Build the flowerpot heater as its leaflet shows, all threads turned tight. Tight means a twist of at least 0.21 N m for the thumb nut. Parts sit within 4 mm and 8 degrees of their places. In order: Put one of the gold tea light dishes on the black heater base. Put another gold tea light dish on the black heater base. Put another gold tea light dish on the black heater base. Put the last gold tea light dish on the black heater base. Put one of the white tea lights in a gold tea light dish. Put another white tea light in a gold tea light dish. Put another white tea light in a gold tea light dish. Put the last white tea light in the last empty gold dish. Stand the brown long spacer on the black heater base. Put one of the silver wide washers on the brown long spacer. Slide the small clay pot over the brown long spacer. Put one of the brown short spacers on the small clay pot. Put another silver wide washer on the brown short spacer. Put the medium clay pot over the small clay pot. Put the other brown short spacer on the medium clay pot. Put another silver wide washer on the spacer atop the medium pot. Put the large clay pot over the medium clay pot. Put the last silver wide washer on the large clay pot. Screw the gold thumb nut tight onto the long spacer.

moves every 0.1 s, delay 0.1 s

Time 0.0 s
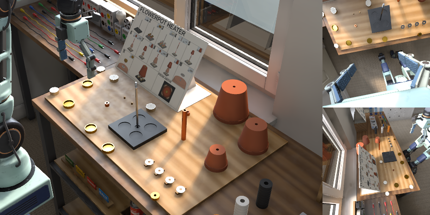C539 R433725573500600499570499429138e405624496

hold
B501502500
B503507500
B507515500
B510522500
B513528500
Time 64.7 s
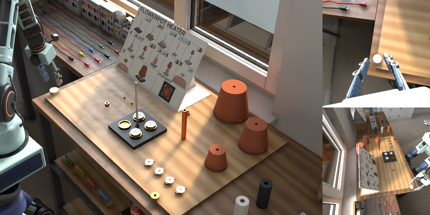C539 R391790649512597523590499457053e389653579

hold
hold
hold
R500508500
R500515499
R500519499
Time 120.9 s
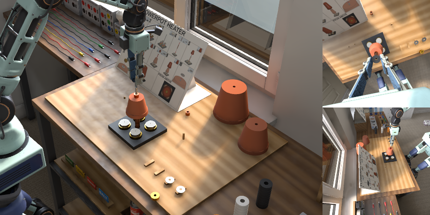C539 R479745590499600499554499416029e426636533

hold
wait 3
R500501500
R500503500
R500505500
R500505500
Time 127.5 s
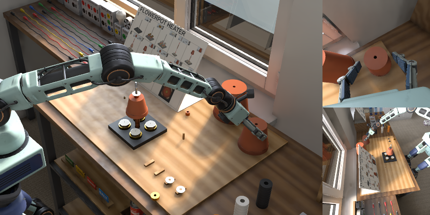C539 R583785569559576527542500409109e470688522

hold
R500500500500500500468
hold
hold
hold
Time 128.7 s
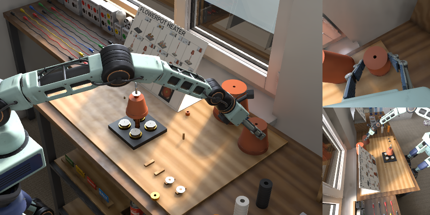C539 R583785569560576527541499409083e471689520

Re503506486
Re503506486
Re503507487
Re503509486
Re503510485
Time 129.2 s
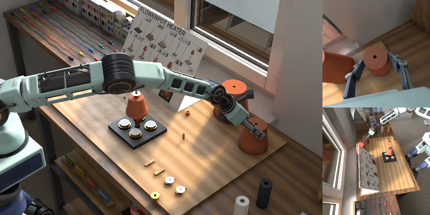C539 R583785569560576527541499409083e472692514

Re503512483
Re503514483
Re502516482
Re503518484
R499494499
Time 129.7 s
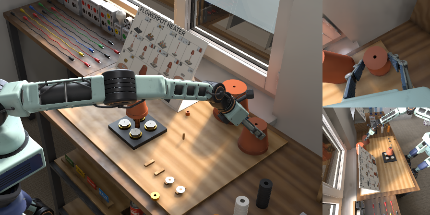C539 R583785569560576527541499409083e473700505

R498484499
R490472503501500500500
R476469505e491463489
R465469506e487455488
R458467507500498500500
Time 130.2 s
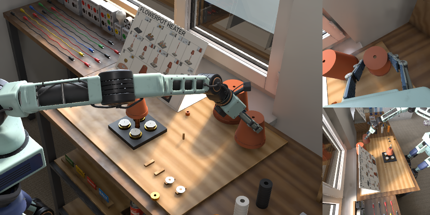C539 R576775570559576527541500409083e469685500

R454466508
R454468508500498500500
R454468509500498500500e476458494
R454469508500498501500
R454469509500497501500
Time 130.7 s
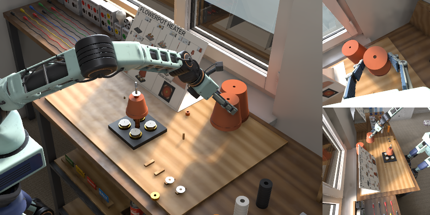C539 R551757575559575529544500410083e457660497

R453469510
R452469509500498500500
R453469509500498500500e466468499
R453470509500497500500
R453470509
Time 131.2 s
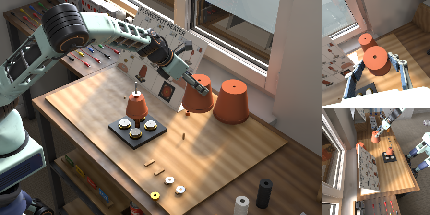C539 R526741579557576531548500412083e438642497

R451471510500498500500
R450472511500498500500e457475503
R451474510501497500500e456478503
R450476510e451479505
R451480510500498500500
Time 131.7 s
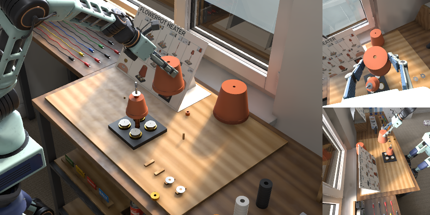C539 R500727584556575534551500414083e414628500

R453484510
R459488508
R469495506500499500500
R480505505
R490521504
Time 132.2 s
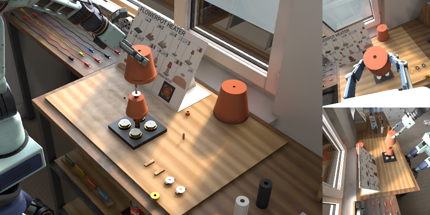C539 R478722588556576534553499415083e399624501

R495532503
R499531502
R500529501
R502531499
R502532500
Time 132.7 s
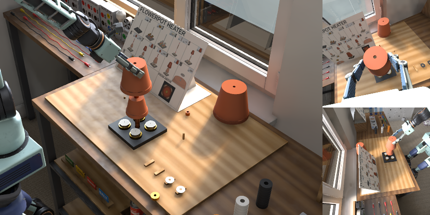C539 R477738589555576535553500415083e384625534

R500529500
R499521500500500500500e495515536
R499511500e499508518
Re500503506
R499500500e500501500
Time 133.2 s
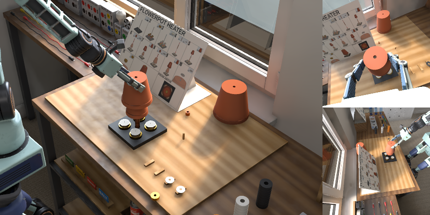C539 R477750589555576535553500415083e381631551

Re500500499
hold
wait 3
R500500499
R500502498
R500503497
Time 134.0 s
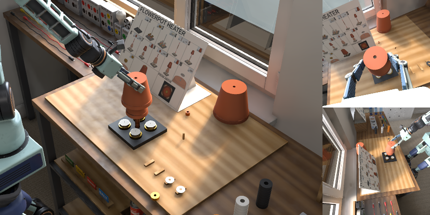C539 R477751589555576535553500415083e381632552

R500503498500500499500
R500503499
R500504500
R500504500
R500503500
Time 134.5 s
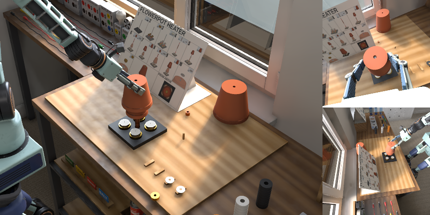C539 R477753588556575535553500415083e380634556

R500502500
hold
hold
hold
R499507500
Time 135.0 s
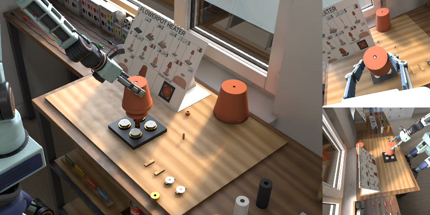C539 R477754588556575535553500415083e380635557

R499516500
R500521500
R500521499
R499516499
R499509500
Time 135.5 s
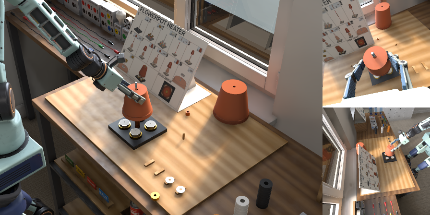C539 R477764588556575535553500415083e380645571

R500504500
hold
hold
hold
R500500500500500500519
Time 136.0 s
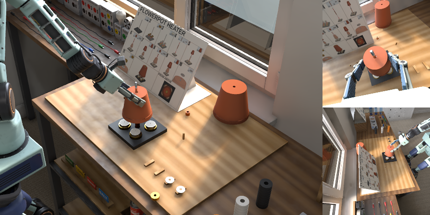C539 R477765588556575535553500415083e381646572

hold
hold
hold
hold
hold
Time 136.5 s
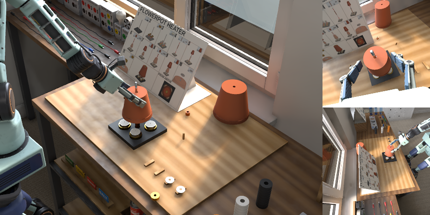C539 R477765588556575535553500415102e381646572

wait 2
R500488500
R500474500
R499461500
R500452500
R500446500
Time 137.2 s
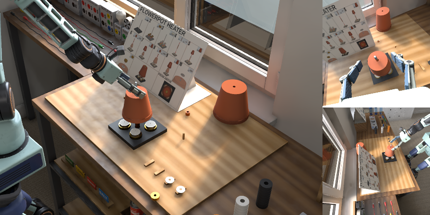C539 R477750588556576535553500415102e381631551

R500445499500500500496
R499456499500499501500e528483413
R500467500e536495424
R501469501500500500496e534502436
R503466500500499499500e526506448
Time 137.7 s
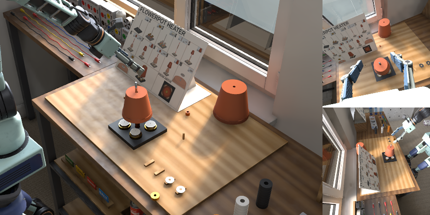C539 R477727588555576535554500416094e395623506

R501470501499496500496
R507483504498493501500
R516501508497491501496
R521515511496489501500
R523523512495486502500
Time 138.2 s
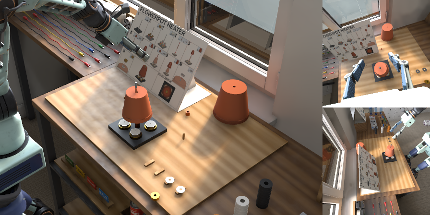C539 R482722591549578538565497424086e409627496

R524529511494484502492
R525533511494484502500
R524533512494484502493e562539493
R524534511494483502500
R525535511494482502492
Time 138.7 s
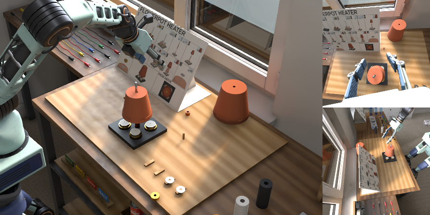C539 R495739598531585542586493449074e442645494

R523533511494483502500
R523533511494483502489
R523533511494483502500
R524534511494483502493e531548518
R524533512494483501500e526546522
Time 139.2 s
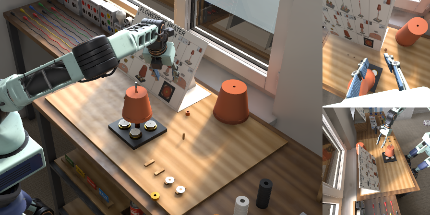C539 R508757604513591538598494481053e464672500

R523534511494483501492e521543527
R524535511494483501500e517542533
R524535511494484501493e513542538
R524535512494483501500
R523536512495485501492
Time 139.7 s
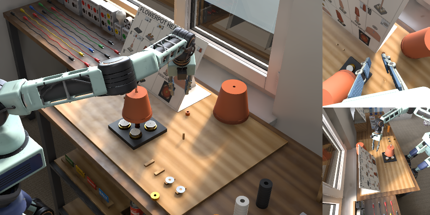C539 R521777610497596529599498514041e472696519

R521535511496490500500
R516529508498495499500
R509522504499498499500
R505513501
hold
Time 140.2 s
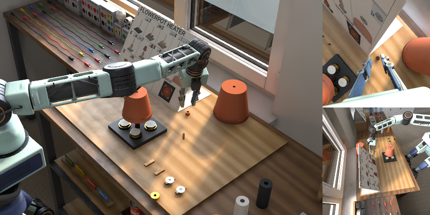C539 R528791613493597525597501525033e471710536

hold
R501499500
hold
hold
hold
R500507500
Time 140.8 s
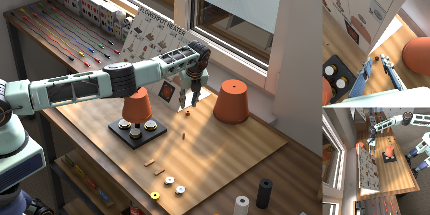C539 R528791613494597525597500524033e471710535

R500514500
R500519500
R500518500
R500514500
R500508501
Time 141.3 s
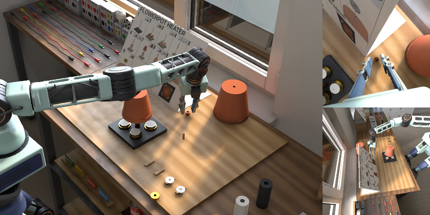C539 R528800613494597525597500524033e470714537

hold
hold
R500500500500500500478
hold
hold
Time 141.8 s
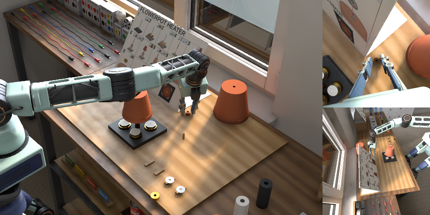C539 R528801614494597525597500524022e470715537

hold
hold
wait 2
R500499499500500500490
hold
R500500500
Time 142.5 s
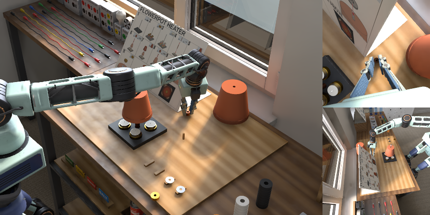C539 R528800613494597525597500524017e470715537

hold
hold
hold
R500489500
R498478499
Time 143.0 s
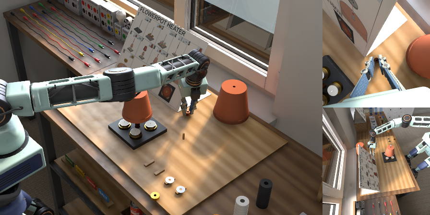C539 R528799614494597525597500524017e470714536

R491471495500501500500e505479478
R483469492e506474468
R477464488500502500500e504467463
R472461487500504501500
R470460486500504501500
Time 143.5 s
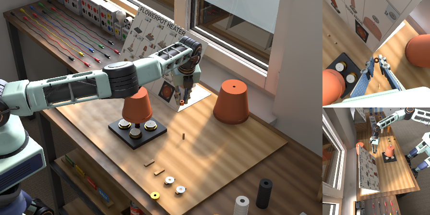C539 R518781609496597525598499520017e472697520

R470459485500504501500
R470459485500504502500
R470458486500504502500e489466474
R469459486500504501500e487468476
R469460485500504501500e484467477
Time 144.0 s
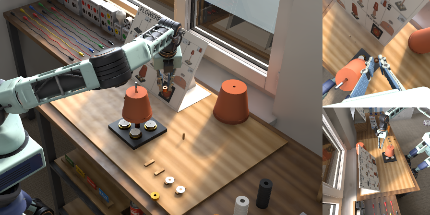C539 R502759601498597526599499512017e467676504

R467461485500505501500e482468479
R467464485500504501500
R466468484499503501500
R467474485499503502500
R475485489
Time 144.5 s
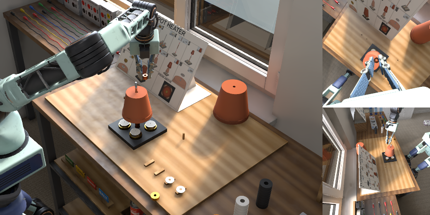C539 R484741592500597525600499505017e455659493

R484496493
R493506497e500502494
R497511499e503505497
R500508500e503504499
hold
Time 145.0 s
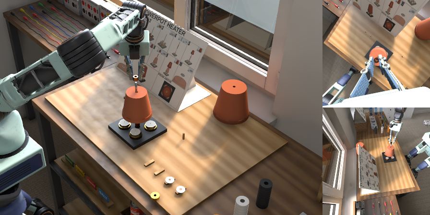C539 R479743590499597525600500505017e454659490

hold
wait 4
R500502500
R500503500
R500504500
R500505500
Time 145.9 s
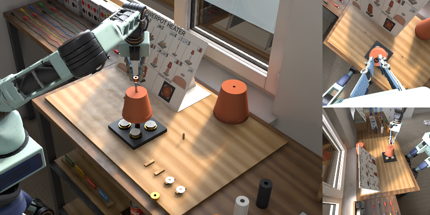C539 R479744590499597525600500504017e454659490

R500506500
R500505500
R500504500500500499500
hold
hold
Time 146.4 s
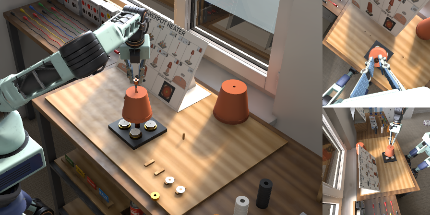C539 R479747590499597525600500504017e455660491

hold
R500507500
R500514500
R500518500
R500518500
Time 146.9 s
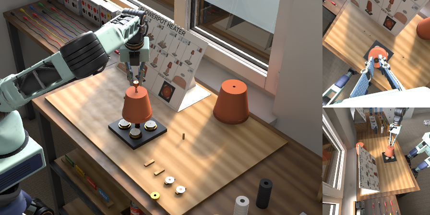C539 R479751590499597525600500504017e456661491

R500514500
R500509500
R500504500
hold
hold
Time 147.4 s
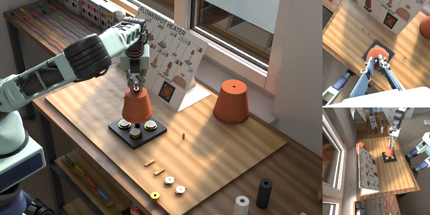C539 R479756590499597525600500504017e457662492

R500500500500500500512
hold
hold
hold
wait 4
R500490500e499500497
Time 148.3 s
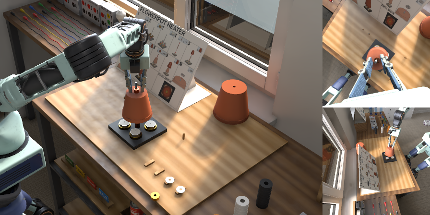C539 R479756590499597525600500504029e457662492

R500480499
R500475496
R500478492
R501490484500502501500
R503503475499505501505
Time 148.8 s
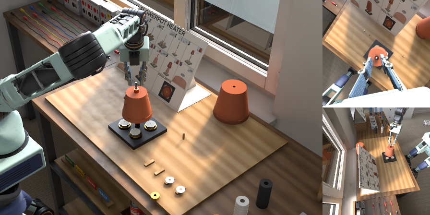C539 R479746588500597525600499504029e453659488

R508513466497509501500e492499481
R514519461496513502500
R519523458495515502500
R521524460495516502500
R521525462495517502500e499502493
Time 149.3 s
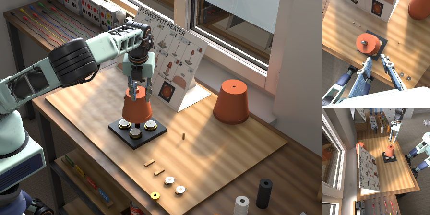C539 R486755568501598519598502483034e449658479

R522527462494517502504e502505494
R522527463494516501500e503506497
R521528463494517501500e504507498
R520528463495517502500
R519529463495516502505
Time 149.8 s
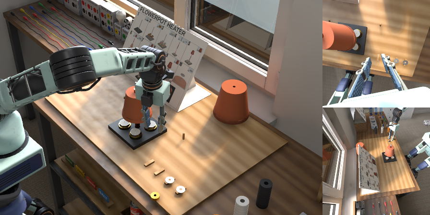C539 R497770548502600509588502452038e451662476

R519530462494516501500
R518529465495516501500e508513499
R516528466496513501500e508516495
R514526470497508500500e506515494
R509522480
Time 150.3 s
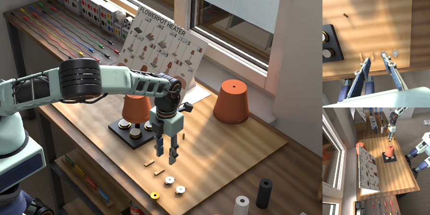C539 R507785528500600500572500430043e455670474

R505517490499501500500
R502508497
hold
hold
hold
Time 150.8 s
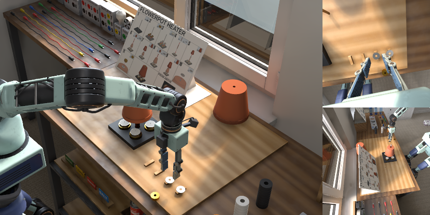C539 R509791524500600499570500429043e456673474

hold
R499507500
R499515499
R500519499
R500517500
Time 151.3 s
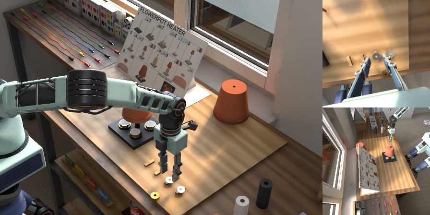C539 R508797524500600499570499429043e458675475

R499513500
R500508500
R501504500
hold
hold
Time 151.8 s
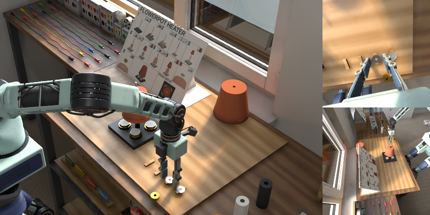C539 R508801524500600499570499429043e459677475

R500499500500500500480
hold
R500500500
Re500502497
hold
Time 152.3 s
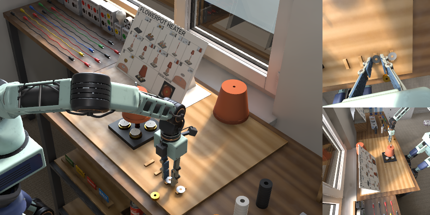C539 R508801524500600499570499429029e459678475

hold
hold
R500500500500500500490
hold
hold
hold
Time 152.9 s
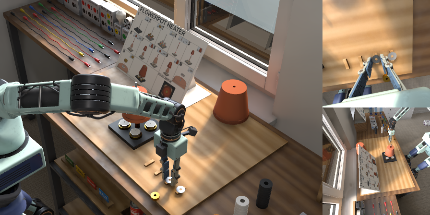C539 R508801524500600499570499429029e459678475

hold
R499490501
R499479502
R496474509
R492473517e494484505
R488469526e494482510
